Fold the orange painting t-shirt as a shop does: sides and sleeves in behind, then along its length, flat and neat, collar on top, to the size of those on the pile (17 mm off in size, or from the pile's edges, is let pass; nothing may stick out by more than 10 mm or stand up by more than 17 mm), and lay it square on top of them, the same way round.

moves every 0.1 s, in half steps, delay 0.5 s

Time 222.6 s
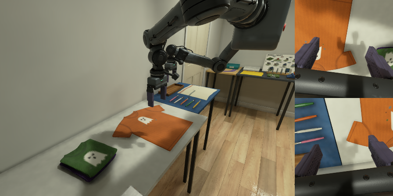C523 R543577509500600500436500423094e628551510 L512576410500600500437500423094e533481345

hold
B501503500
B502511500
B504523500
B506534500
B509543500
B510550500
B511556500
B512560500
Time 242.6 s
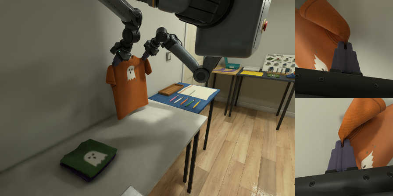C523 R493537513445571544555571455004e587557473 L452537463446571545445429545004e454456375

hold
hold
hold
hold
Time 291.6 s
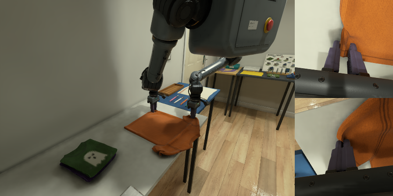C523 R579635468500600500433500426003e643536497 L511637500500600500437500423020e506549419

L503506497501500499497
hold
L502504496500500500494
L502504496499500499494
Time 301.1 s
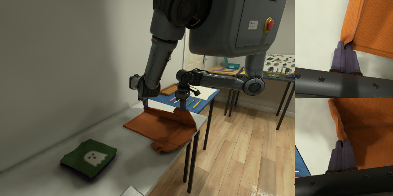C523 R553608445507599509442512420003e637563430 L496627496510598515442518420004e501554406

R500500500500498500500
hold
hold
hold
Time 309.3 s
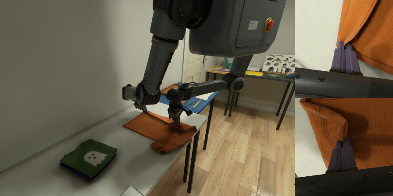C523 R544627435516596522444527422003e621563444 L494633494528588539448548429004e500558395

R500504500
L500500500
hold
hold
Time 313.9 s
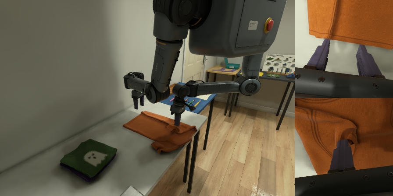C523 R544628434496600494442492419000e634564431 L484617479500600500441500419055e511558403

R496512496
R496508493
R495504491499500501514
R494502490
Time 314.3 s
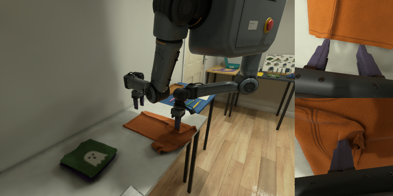C523 R545634436495600493442492419000e634564436 L484617479500600500441500419055e511558403

R491502487500500500523
R491502487
R495502491500500500522
R497502494
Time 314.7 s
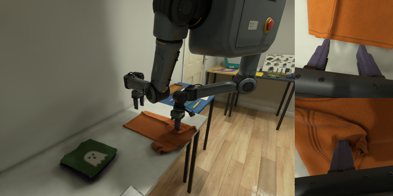C523 R544637435495600493442492419000e633564437 L484617479500600500441500419055e511558403

R497504494500500500509
R496504490
R498504491499500499508
R495502491
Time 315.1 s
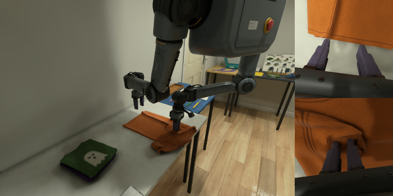C523 R542636432494600493442491419023e632564438 L484617479500600500441500419055e511558403

R496504493500500500509
R495504491
R496502493500500500508
R495502488
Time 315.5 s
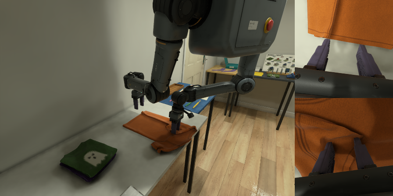C523 R541636431494600493442491419041e631564438 L484617479500600500441500419055e511558403

R495504491
hold
R499502496
hold
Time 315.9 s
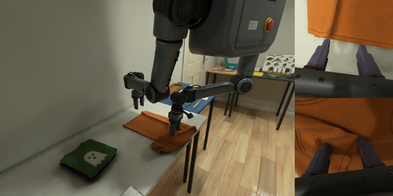C523 R540636429495600494442492419058e629564438 L484617479500600500441500419055e511558403

hold
R500496497 L497498497
R499488496500500500500 L496498493
R499484496501500499500 L495500491
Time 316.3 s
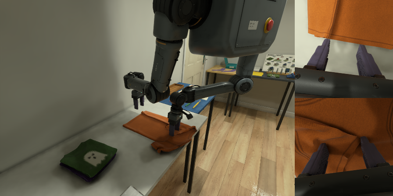C523 R539636428495600494442492419066e628564438 L484617479500600500441500419055e511558403

R499482499 L495500491500502500500
R499480501501500499500 L495498488
R501480501503500497497 L496498487
R504478504503504497500 L496498487
R508476515503510497500 L495498486500502500500
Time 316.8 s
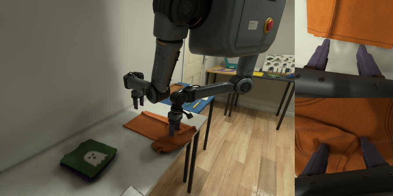C523 R539635427495600494442492419066e628564437 L484617478500600500441500419055e511558402

R517474531503512497500 L497498484
R523472547501514499493 L498498483500502500497e518506487
R530472564501516499500 L500498479500506500497e521506484
R535472576502516496495 L500496473500510500500e524506484
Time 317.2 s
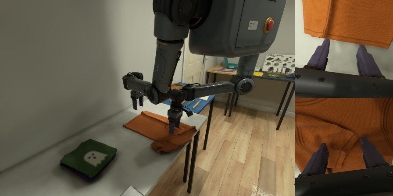C523 R539630427496600495442494419066e628564436 L483616476500600500441500420055e513559401

R535474581504516496500 L505494466500514500500e532506479
R532476584503516497497 L510494457499516501500e541508471
R523482586501520499500 L516496448499516501500e546510462
R514490579501520499500 L520496447500516500500e548506460
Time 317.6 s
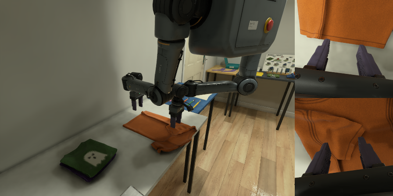C523 R542624434497600497434496425056e632564433 L482616472500600500439500420055e516560399

R506494548501512499500 L513498467500510500500e526504463
R502498517 Le502504469
R499500501 Le492506473
Le492504473
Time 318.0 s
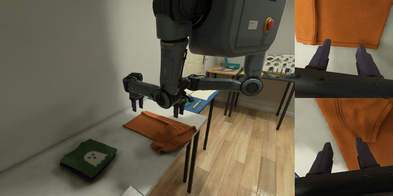C523 R550618452499600499425499433048e635563428 L483614464500600500432500427052e523561394

L500500500e490504474
Le491502475
Le490502477
Le488502478
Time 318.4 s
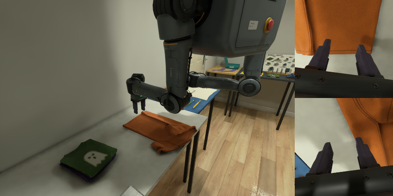C523 R552617463500600499419499441048e633563427 L486614457500600500426500432052e529563386

R497498524500506500497 L508498488500504500497
R495494566500516500500 L522496464500512500500
R492494593500522500500 L534496451500518500500
R488494594500524500500 L540496451500518500500e531496448
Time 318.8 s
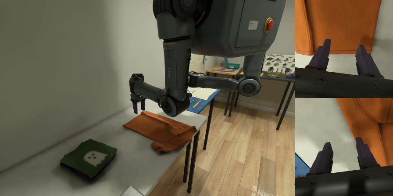C523 R552617463500600500419500441048e633563427 L485614457500600500426500432052e527563381

R481494587503522500500 L545496460500520500497
R477496574503520500500 L547498466500522500500
R478498562500516500493 L548498470499522499500
R479500554500514500500 L550498472499522499500
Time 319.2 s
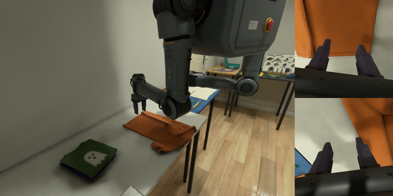C523 R551616470500600500416500446048e629563429 L488613454500600500423500436049e529563375

R477500550501512501500 L554498476500520500497
R479500546501512501500 L554498479500518500500
R481500539500510500497 L552498480500518500500
R481498536500510500500 L551500482500518500500
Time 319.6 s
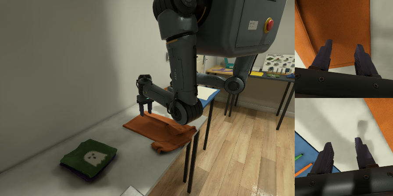C523 R547615489500600500408500461045e620563437 L498613444500600501414500449046e535562364

R480500531500510500500 L550500484499516499500
R481500527501508499500 L549498489499514499500
R482498524501508499500 L547500490500514500497
R480500520501508501500 L547500487500512500500
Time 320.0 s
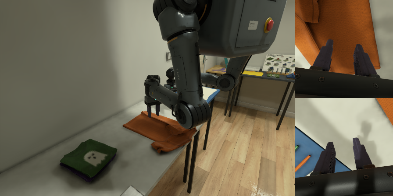C523 R542616500500600500405500470037e613562445 L509612438500600500407500463043e537560355

R484500515501506501497 L536500492500508497500
R493500507 L517500498500504497500
L504500499500502500500
L499500499
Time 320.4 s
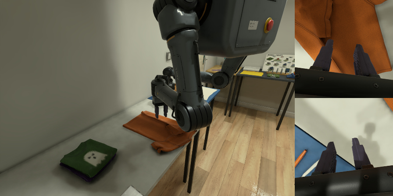C523 R538616508500600500403500477034e608560452 L521612435500600500403500475043e536559349

hold
hold
hold
hold
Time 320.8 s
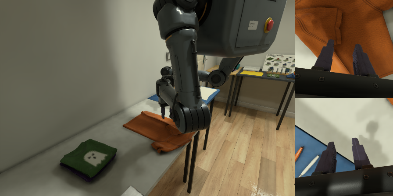C523 R535615511500600500402500482031e605558455 L528612433500600500402500481040e534558346

B500500503
B500500510
B500500522
B500500534
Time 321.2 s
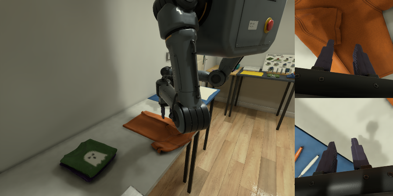C523 R535615511500600500402500482031e605558455 L528612433500600500402500482040e533558346

B500500544
B500500553
B500500561
B500500567
B500500571
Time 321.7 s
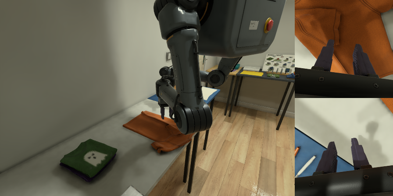C523 R531616509500600500402500478031e603558456 L527612431500600500402500478040e535558344

B500500574
B500500576
B500500575
B500500572
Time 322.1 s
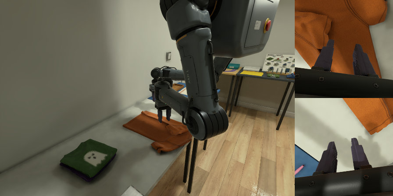C523 R514615500500600500407500463031e593558459 L522612422500600500407500463040e544558338

B500500568
B500500562
B500500555
B500500546
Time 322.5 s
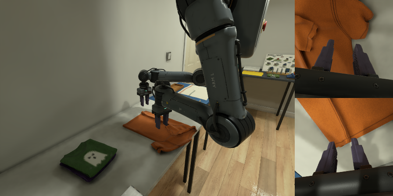C523 R491616482500600500418500443031e579558460 L517612408500600500418500443040e558558331

B500500536
B500500525
B500500513
hold
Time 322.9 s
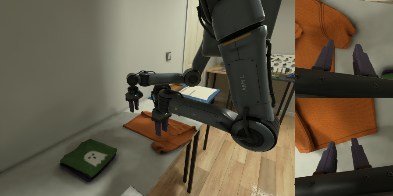C523 R475616461500600500432500426031e565558458 L516612395500600500432500427040e573558328

hold
R496506504 L500508503 B500500500
R491514505 L497518505
R490518506 L497522508
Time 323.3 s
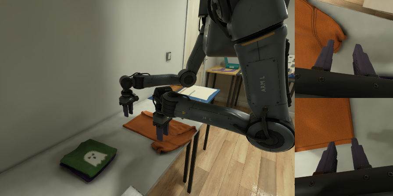C523 R468616448500600500441500419031e558558456 L517612387500600500441500419040e581558327

R488520508 L498524510500500500497
R487522509 L497528508
R487524509500500500497 L497532508
R491530508 L497534508
